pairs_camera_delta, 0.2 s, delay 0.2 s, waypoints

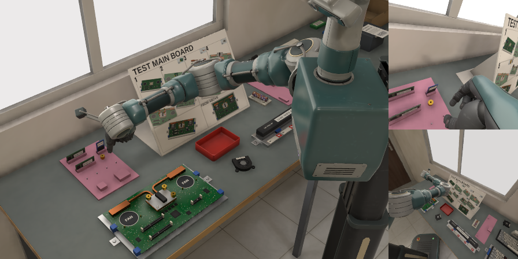R -252 49 1394, -26 72 65, 17 -63 76, 9, tips 15 30 124, 15 63 126, 6 44 74, -10 41 65, -21 39 59. Base. Camera 1802, 0 -78 -63

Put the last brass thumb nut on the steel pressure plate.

position x=-42 y=-15 z=+31 rotation rx=-2.6 ry=+10.0 rz=+8.2 grip=+1 thumb thumb_x=-1 thumb_y=+1 thumb_z=+0 index index_x=+0 index_y=+0 index_z=+0 middle middle_x=+0 middle_y=+0 middle_z=+0 ring ring_x=+0 ring_y=+0 ring_z=-1 little little_x=+0 little_y=+0 little_z=+0 | base forward=+0 left=+0 turn_left=+0.0
